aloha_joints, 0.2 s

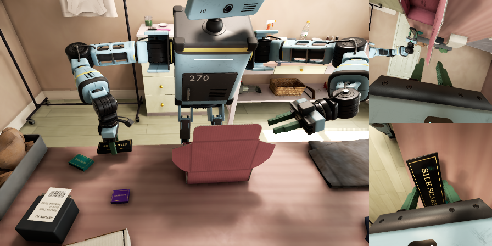R joints 127 85 -119 120 -99 74 -59, 374 -433 55, 1 0 -100, 100 8 1, 57. L joints 135 51 -117 93 -6 49 95, 544 136 284, 3 -93 -37, 100 4 -4, 31. Torso joints 421. Base. Camera 1044 -178 687, -79 5 -61, 5 100 1
[2.351, 0.883, -2.045, 1.619, -0.107, 0.856, 1.654, 0.28, 2.211, 1.485, -2.080, 2.096, -1.721, 1.288, -1.023, 0.52, 0.421, 0.000, 0.000, 0.000]

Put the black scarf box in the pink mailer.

[2.351, 0.882, -2.045, 1.618, -0.107, 0.855, 1.654, 0.28, 2.238, 1.501, -2.038, 2.113, -1.687, 1.354, -1.029, 0.49, 0.421, 0.000, 0.000, 0.000]
